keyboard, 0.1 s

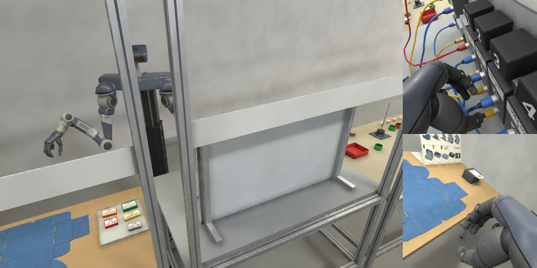R -910 815 1326, 7 94 -32, -63 -21 -75, 28, tips 15 25 124, 24 68 125, 6 68 125, -10 40 66, -21 39 59. L 294 928 1244, 15 92 -36, -92 0 -39, 28, tips 15 -25 124, 24 -68 126, 6 -68 125, -10 -40 66, -22 -39 59. Base. Camera 1917, -2 48 88, 100 5 0

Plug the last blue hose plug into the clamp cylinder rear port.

R> x1 L> a12 r17 w3 i1 e2 x1
